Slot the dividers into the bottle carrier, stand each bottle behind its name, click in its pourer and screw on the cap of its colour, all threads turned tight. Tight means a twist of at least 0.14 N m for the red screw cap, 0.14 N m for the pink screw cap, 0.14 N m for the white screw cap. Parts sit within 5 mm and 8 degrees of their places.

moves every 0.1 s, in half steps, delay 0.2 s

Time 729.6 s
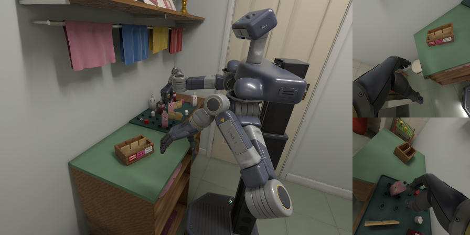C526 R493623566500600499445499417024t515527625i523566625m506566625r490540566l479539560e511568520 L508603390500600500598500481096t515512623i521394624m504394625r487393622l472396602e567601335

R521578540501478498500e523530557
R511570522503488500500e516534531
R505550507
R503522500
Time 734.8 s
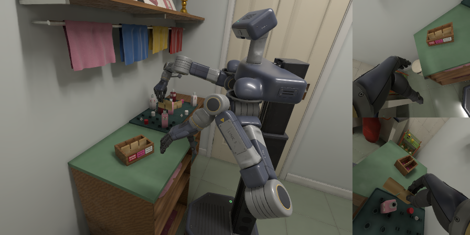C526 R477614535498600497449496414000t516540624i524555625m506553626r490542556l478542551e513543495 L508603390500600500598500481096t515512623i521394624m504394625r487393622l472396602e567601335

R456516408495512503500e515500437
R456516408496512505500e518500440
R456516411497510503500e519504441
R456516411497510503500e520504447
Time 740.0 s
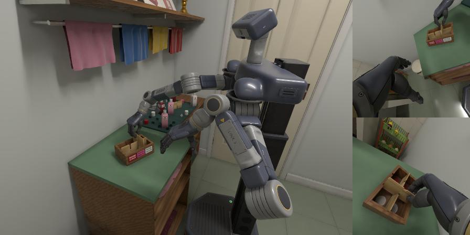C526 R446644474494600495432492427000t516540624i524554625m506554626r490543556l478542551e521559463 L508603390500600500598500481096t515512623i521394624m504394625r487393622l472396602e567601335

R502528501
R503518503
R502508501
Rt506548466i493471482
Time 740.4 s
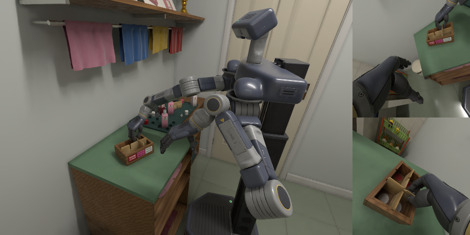C526 R446650474494600495432492427000t516540624i524554625m506554626r490543556l478542551e520563464 L508603390500600500598500481096t515512623i521394624m504394625r487393622l472396602e567601335

R503500503
hold
hold
Rt501528487i497484493m499486492
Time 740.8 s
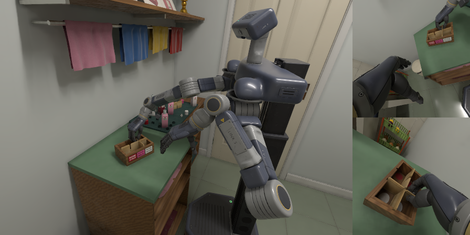C526 R446651474493600495432492427000t516540624i523554625m506554626r490543556l478542551e520564464 L508603390500600500598500481096t515512623i521394624m504394625r487393622l472396602e567601335

Rt501500500i501500500m500499500
Rt500499500i499502500m500501500
Rt499498500i499502500m500503500
Rt499497499i499503499m500503499
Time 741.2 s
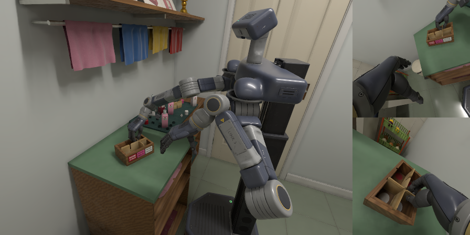C526 R446651474493600495432492427002t516538625i525556626m506555626r490543556l478542551e520564464 L508603390500600500598500481096t515512623i521394624m504394625r487393622l472396602e567601335

R502500501t499492499i500507499m500507499r500499502l500499501
Rt500489499i499513499m500511499r501497503l501498504
Rt500492500i500509500m500508500r500499505l500499503
Rt500496501i500503501r500499503l501498505
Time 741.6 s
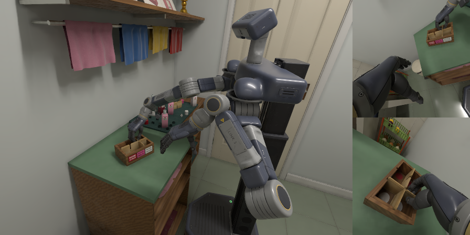C526 R446651475494600495432492427013t515533624i524561625m506560625r490542557l478542552e520564464 L508603390500600500598500481096t515512623i521394624m504394625r487393622l472396602e567601335

Ri500498501r500500502l500500503
R503486503r500500502l500500503
R503464503r500500502l500500502
R507438511500502500500r500500502e505460494
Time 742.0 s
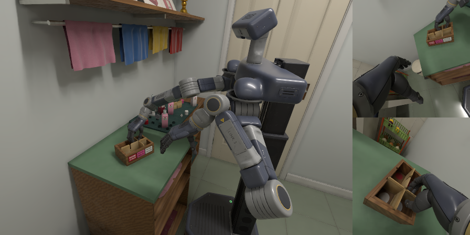C526 R446651475494600495432492427025t515527624i524567626m506567625r490541561l478540557e520563464 L508603390500600500598500481096t515512623i521394624m504394625r487393622l472396602e567601335

R511414524500508500500r500500502e512438492
R520410545500514500500r500500502l501500501e512438494
R531422564500518500500r500500502e511446499
R537442581500524500500r500500502e508454506
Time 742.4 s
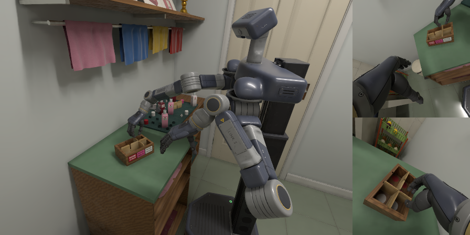C526 R448636478493600496429492430024t515527625i524566626m506567625r490541564l478540558e523552462 L508603390500600500598500481096t515512623i521394624m504394625r487393622l472396602e567601335

R541466592500528500500l500499501e500470513
R543482599500530497500e493482518
R545492600500530497500e488490524
R545496600501530498500e487494526
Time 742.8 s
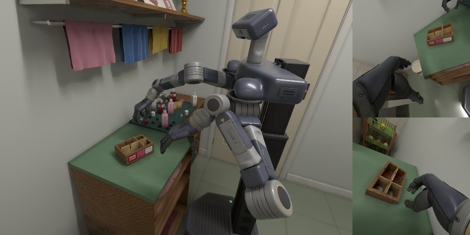C526 R456626497492600497417492445024t515527625i524566626m506567625r490541566l479539560e523544464 L508603390500600500598500481096t515512623i521394624m504394625r487393622l472396602e567601335

R545498600501530498500e483498530
R545498600501530498500e481498536
R545498600500530497500e480500541
R545498600500530497500e480502543
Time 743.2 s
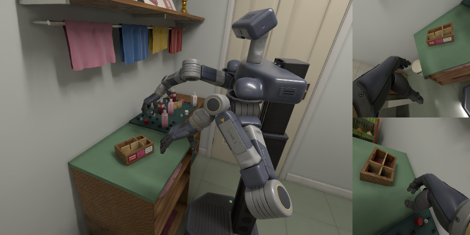C526 R465625519493600499406493466024t515527625i524566626m506567625r490541566l478539560e520543471 L508603390500600500598500481096t515512623i521394624m504394625r487393622l472396602e567601335

R545498600500530497500e479506548
R544496602501530498500e481504549
R545496600501532498500e483504553
R545498600500532497500e483506559
